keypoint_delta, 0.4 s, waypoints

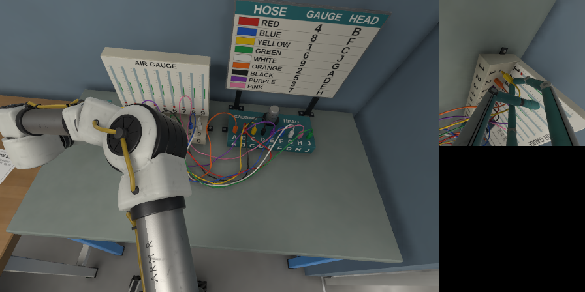R -307 598 494, 33 50 80, 7 -86 51, 35, tips 0 53 154, 8 5 200, -7 4 201. Base. Camera 692, 5 84 54, 100 -6 0

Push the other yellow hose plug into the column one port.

R500505503502491505500518491t500500500i489499497m511499496 B500500500
